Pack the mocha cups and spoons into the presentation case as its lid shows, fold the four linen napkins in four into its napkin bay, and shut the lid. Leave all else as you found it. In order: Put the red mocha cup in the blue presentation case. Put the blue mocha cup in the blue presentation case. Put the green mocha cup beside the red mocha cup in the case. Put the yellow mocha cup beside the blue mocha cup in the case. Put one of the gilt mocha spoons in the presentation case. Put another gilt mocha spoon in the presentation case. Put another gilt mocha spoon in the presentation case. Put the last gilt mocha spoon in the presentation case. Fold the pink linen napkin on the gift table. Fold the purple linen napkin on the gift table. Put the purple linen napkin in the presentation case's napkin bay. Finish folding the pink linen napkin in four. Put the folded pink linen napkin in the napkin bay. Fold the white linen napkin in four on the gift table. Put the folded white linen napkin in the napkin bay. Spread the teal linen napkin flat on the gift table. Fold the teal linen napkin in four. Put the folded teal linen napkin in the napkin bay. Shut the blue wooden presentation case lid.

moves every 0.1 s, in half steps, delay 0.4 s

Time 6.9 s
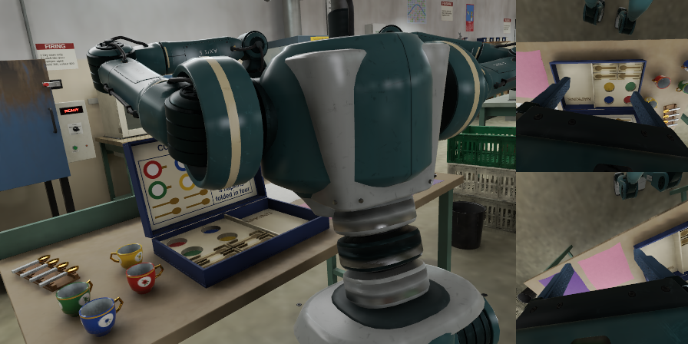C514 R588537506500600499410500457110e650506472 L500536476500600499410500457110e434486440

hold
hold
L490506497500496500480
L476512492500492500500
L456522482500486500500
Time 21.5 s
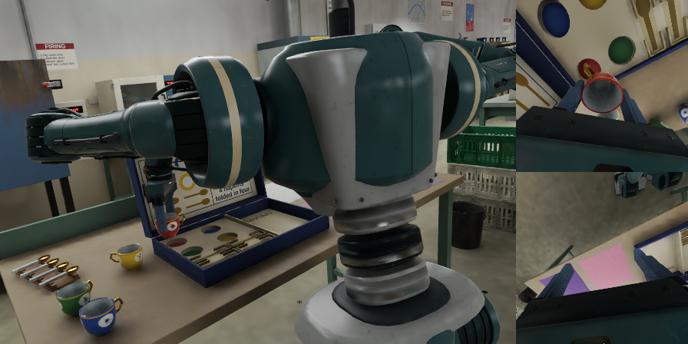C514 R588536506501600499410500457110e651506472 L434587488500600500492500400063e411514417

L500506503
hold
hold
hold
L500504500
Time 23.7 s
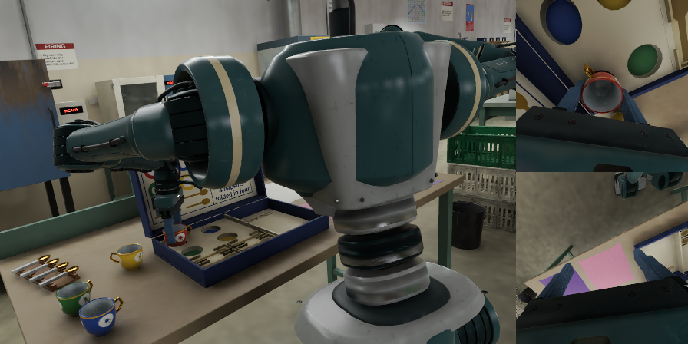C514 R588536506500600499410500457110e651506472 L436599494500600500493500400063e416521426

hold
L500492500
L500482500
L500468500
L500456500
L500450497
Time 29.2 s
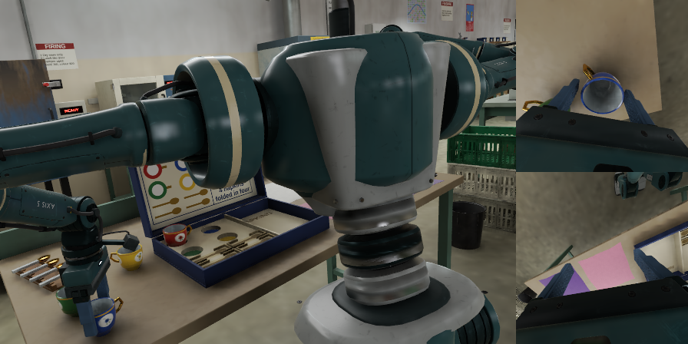C514 R588536506500600499410500457110e651506472 L415604414500600500510500400078e412513348

L500500500500500500492
hold
L500500500500500500492
hold
hold
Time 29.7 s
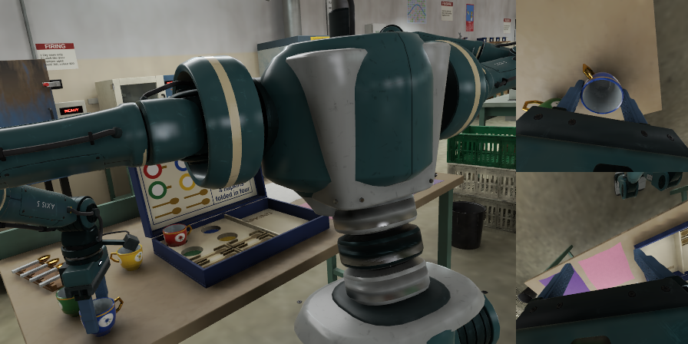C514 R588536506500600499410500457110e651506472 L415604414500600500510500400063e412513348

L500494500
L500486500
L500474500
L502464501
L500456500
L500454500
L500456500
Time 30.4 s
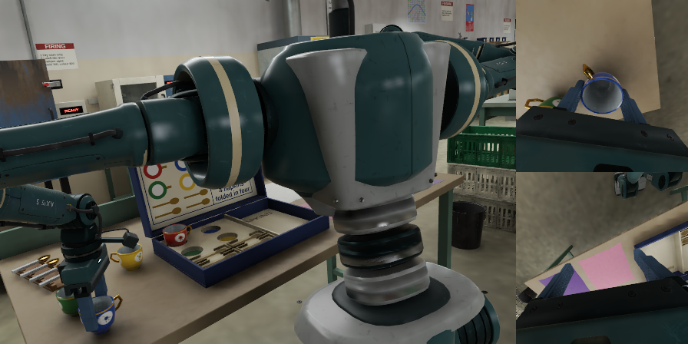C514 R588536506500600499410500457110e651506472 L415602414500600500510500400062e412513347

L503456500
L503458502
L504460508
L509470522
L517480537500502500500
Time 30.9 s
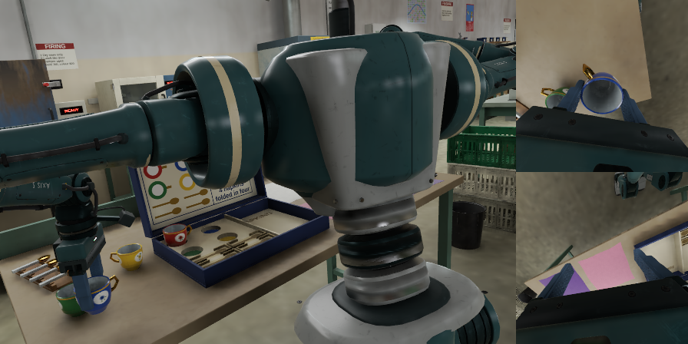C514 R588536506500600499410500457110e651506472 L415590414500600500510500400062e415512343

L521490553
L525496561500504500500
L528498566
L528498566500502500500
L528500566500502500500
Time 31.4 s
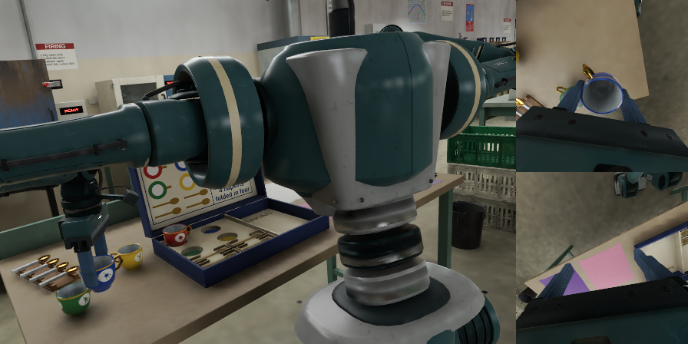C514 R588536506501600499410500457110e651506472 L417582419500600500509500400062e413512345

L528500566501504498500e479496576
L528498566503504500500e485492578
L528498566502504501500
L528500566
L528500566500502500500
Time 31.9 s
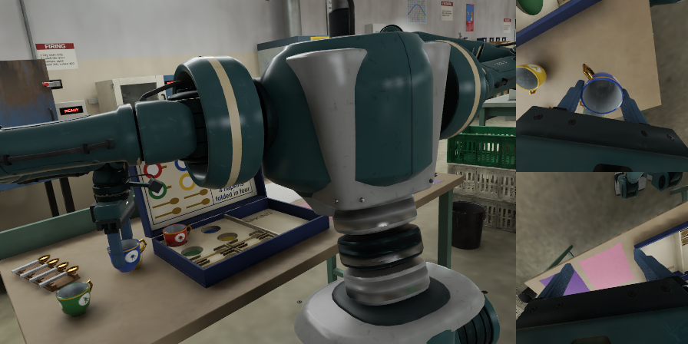C514 R588536506501600499410500457110e651506472 L425582437500600499506499400062e406513364

L528498566501504498500
L528498566
L528498566500504500500
L528500566
L528500566502502501500
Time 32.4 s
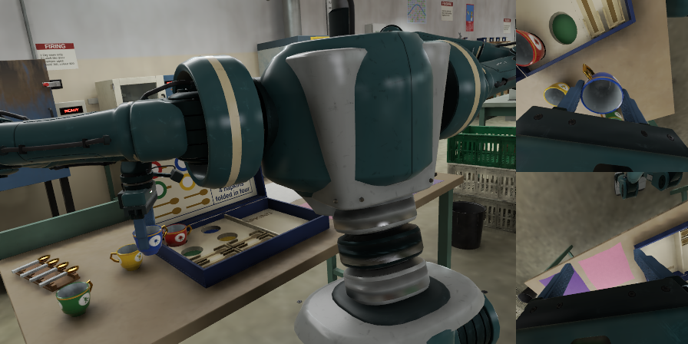C514 R588536506501600499410500457110e651506472 L432582454500600500504500400062e403512384

L528498566502504501500
L528498566e521496565
L528498566501504498500e526494566
L528498566
L530498564500502500500
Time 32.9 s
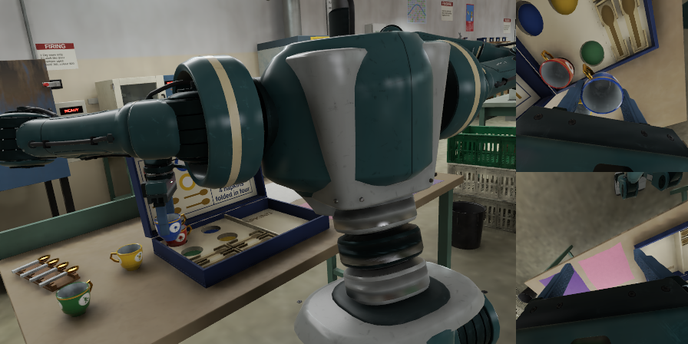C514 R588536506501600499410500457110e651506472 L440582472500600500501500400062e406512404

L530500564500502500500
L528500566502504501500
L528500566502504501500
L528498566
L528498563501504498500
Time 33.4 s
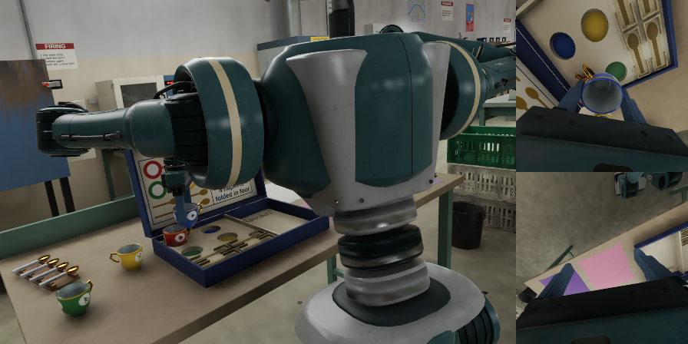C514 R588536506501600499410500457110e651506472 L448582489500600499498499400062e413512422

L526502559
L520512547502502501500
L513520532
L507528518
L502530507
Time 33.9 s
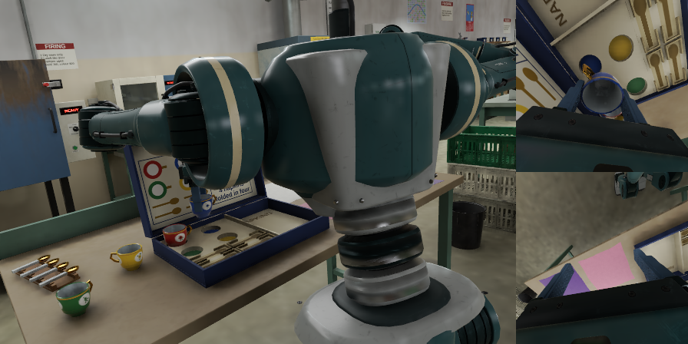C514 R588536506501600499410500457110e651506472 L455582506501600500495500400062e424514437

L500526503
L500516500
L500508500
hold
hold
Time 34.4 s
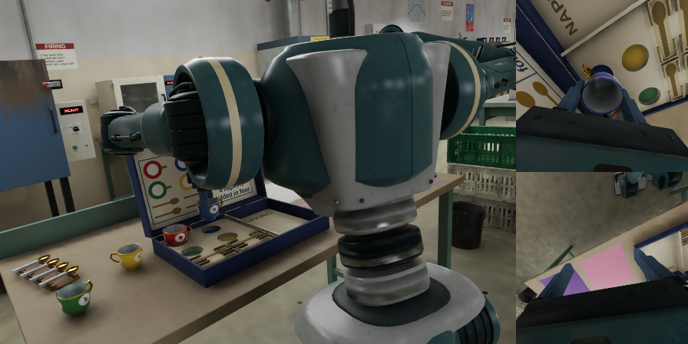C514 R588536506501600499410500457110e651506472 L458589512500600500494500400062e431517443

hold
L500502500
L500506500
L500514500
L500520500
L500524500
L500524500
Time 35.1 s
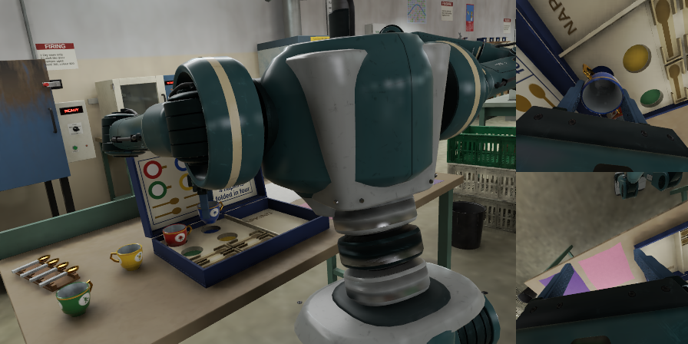C514 R588536506500600499410500457110e651506472 L458590512500600500494500400062e432519443

L500522500
L500520500
L499516502
L500510500
L500504500
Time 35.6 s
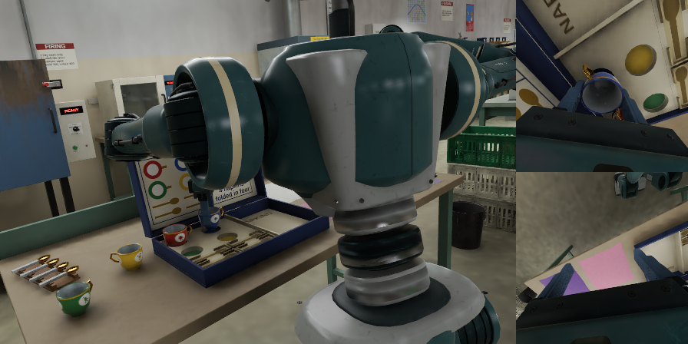C514 R588536506500600499410500457110e651506472 L458596512500600500494500400062e433521444

L500502500
hold
hold
L500500500500500500510
L500500500500500500508
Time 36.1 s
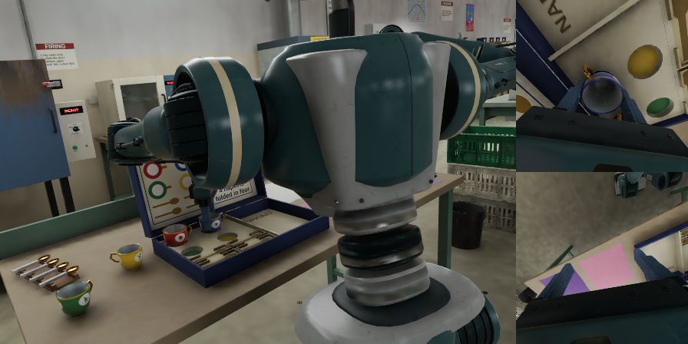C514 R588536506500600499410500457110e651506472 L458599512500600500494500400062e433523444

hold
hold
hold
hold
L500492500
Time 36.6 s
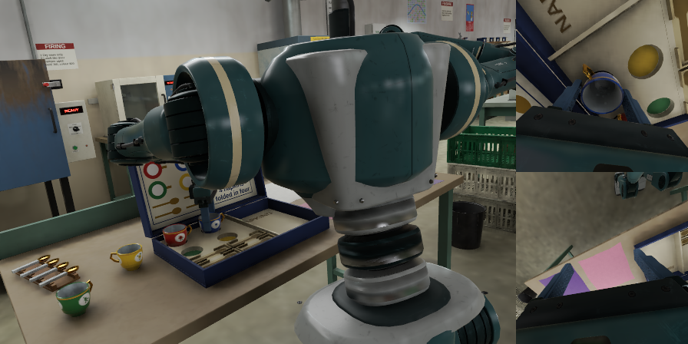C514 R588536506500600499410500457110e651506472 L458599512500600500494500400070e433523444

L500482500
L500464500
L501452498
L496448495
L491452488500500500515
L475464469498496499500
L462478450498492499500
L449490435500488500500
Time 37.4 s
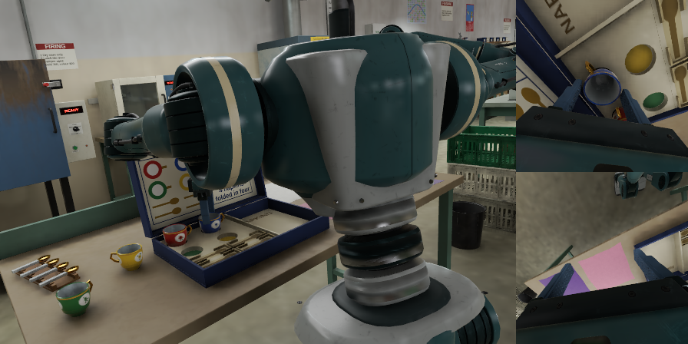C514 R588536506500600499410500457110e651506472 L458593512500600500494500400070e432520443

L442494427500486500500
L440498423500486500500
L438498422498486499500
L438498422498486499500e455486420
L440498423498488499500
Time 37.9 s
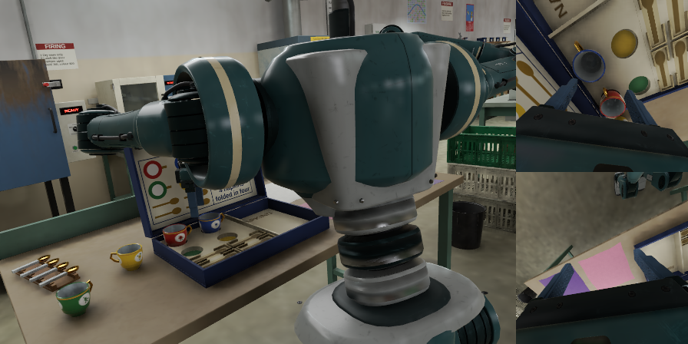C514 R588536506500600499410500457110e651506472 L450584503500600500499500400085e422515434

L441498422500488500500
L441498422499486502500
L440498423499486502500
L440500423498486499500
L438500422498486499500
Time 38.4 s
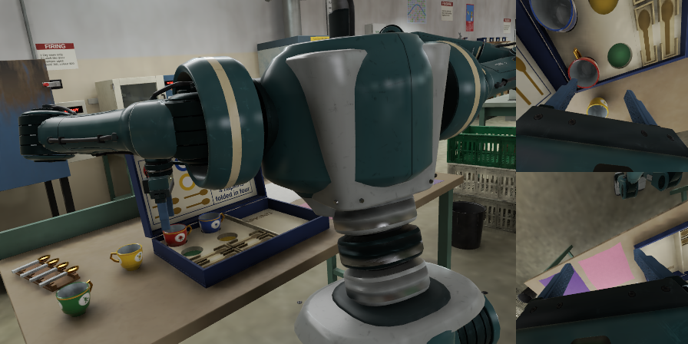C514 R588536506500600499410500457110e651506472 L434584482500600501512500401085e409512413

L440498423500486500500
L440498423500488500500
L441498422500488500500
L441498422498486499500
L441500424498486499500
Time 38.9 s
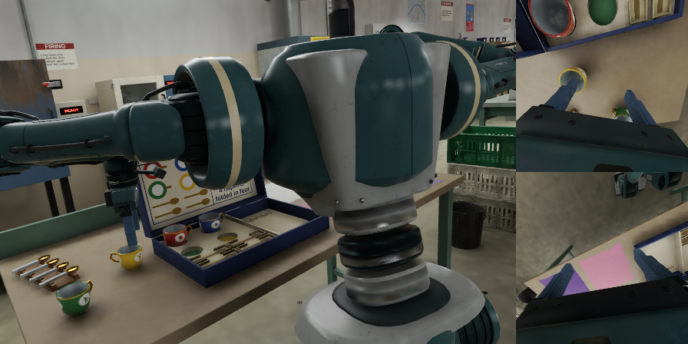C514 R588536506500600499410500457110e651506472 L418583462500600500525500403085e403512389

L445506432499488502500
L456514442499490502500
L471528461
L484538481
L494534495500498500500
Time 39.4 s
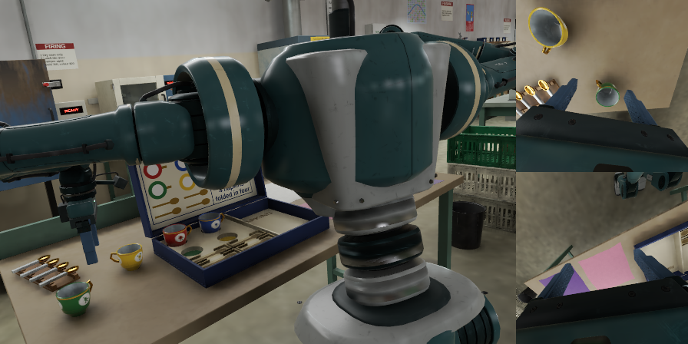C514 R588536506500600499410500457110e651506472 L402583441501600500536500407085e405512367

L498524499
L500512500
hold
hold
hold
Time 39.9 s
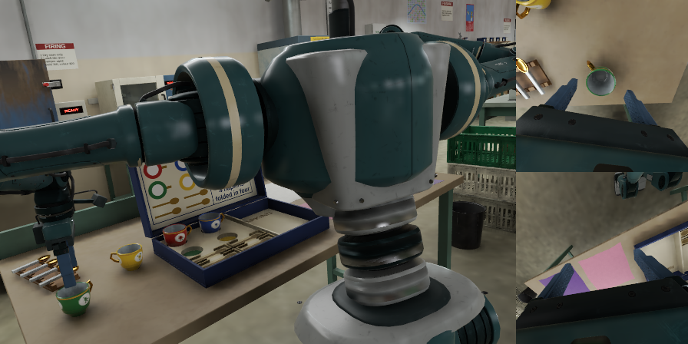C514 R588536506500600499410500457110e651506472 L395590432500600500541500409085e406513361

L500504500
L499510502
L497520500
L497528500
L498532499
L497534500
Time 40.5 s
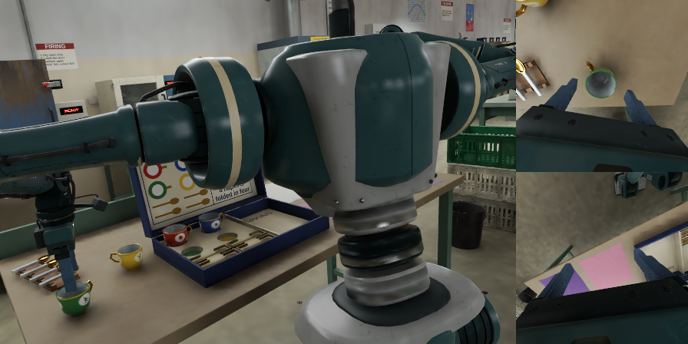C514 R588536506500600499410500457110e651506472 L395591432500600500541500409085e406513361

L497532500
L497530500
L497522500
L498514499e497496508
L500508500
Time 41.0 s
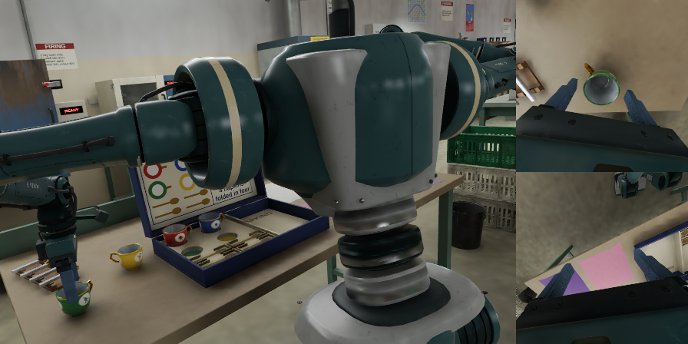C514 R588536506500600499410500457110e651506472 L395599432500600500541500409085e406515364

hold
hold
hold
L500498500500500500492
hold
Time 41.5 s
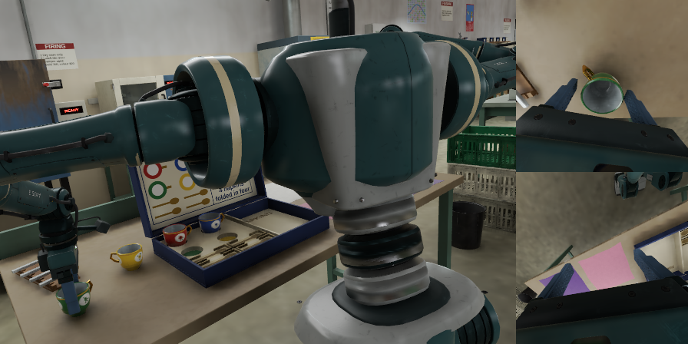C514 R588536506500600499410500457110e651506472 L394604432500600500541500409085e405515366

L500500500500500500492
hold
L500500500500500500492
hold
L500500500500500500492
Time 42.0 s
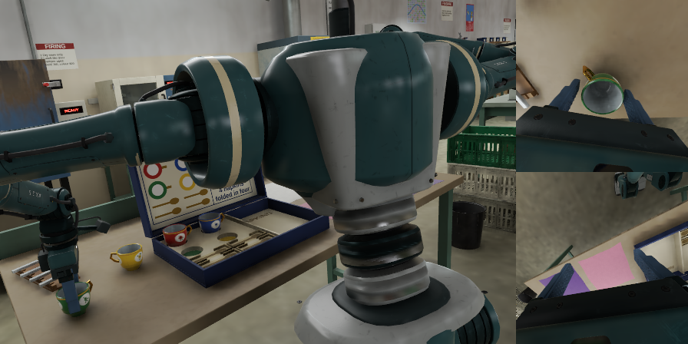C514 R588536506500600499410500457110e651506472 L394604433500600500541500409077e405515366

hold
hold
hold
L500494500500500500492
L500486500
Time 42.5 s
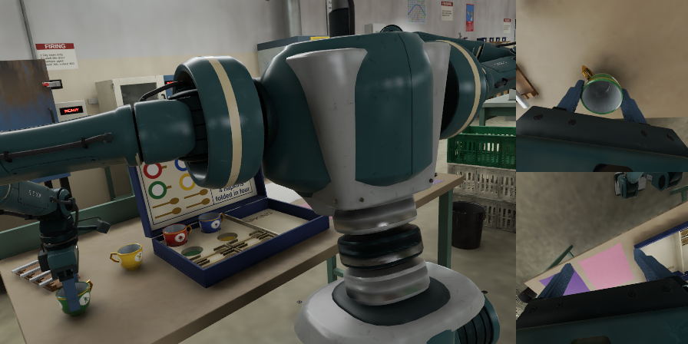C514 R588536506500600499410500457110e651506472 L394604432500600500541500409063e405515366

L500472500
L501462498
L501454498
L500452500
L503454502
L506458505
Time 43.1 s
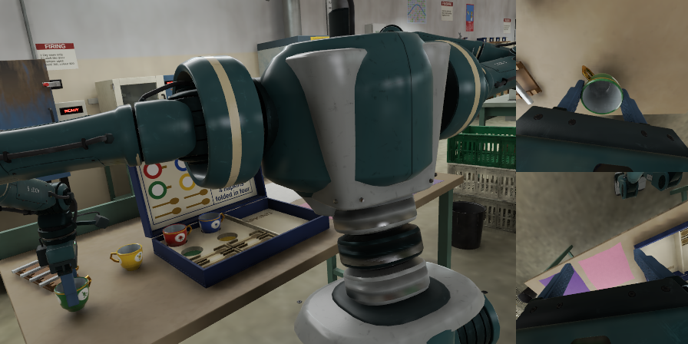C514 R588536506500600499410500457110e651506472 L394600432500600500541500409062e405514365

L518468513500504500500
L530478527500508500500
L543488539500512500500
L554496545500514500500
L557500547500516500500
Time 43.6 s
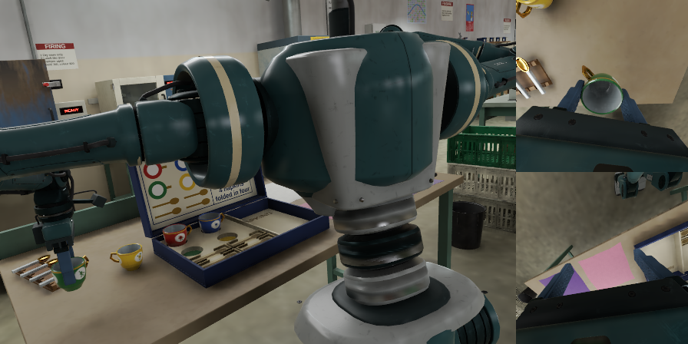C514 R588536506500600499410500457110e651506472 L395588433500600500541500409062e406513361

L559500548500514500500
L559500548500514500500e491496556
L559500548500514500500
L556498549500514500500
L556500549500514500500
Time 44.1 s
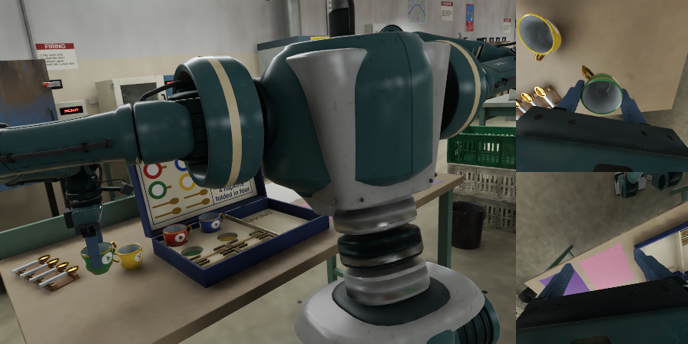C514 R588536506501600499410500457110e651506472 L408586444500600500529500404062e404513369

L558500550500516500500
L559500548501516498500
L557498547501514498500
L557498547500514500500e510494567
L559498548500514500500
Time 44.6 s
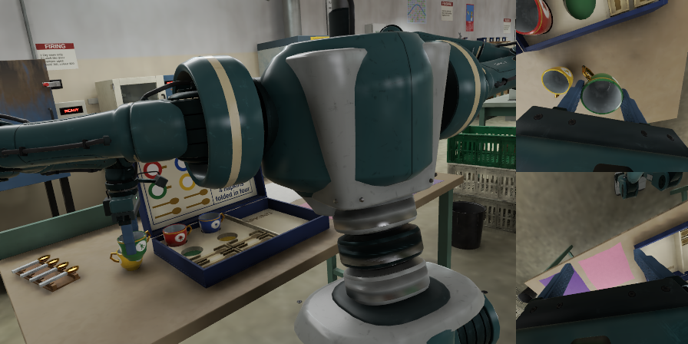C514 R588536506501600499410500457110e651506472 L423586457500600500517500401062e403513384

L558500550500514500500
L556502546500514500500
L551504542500514500500
L538510533500510500500
L526518522502506501500
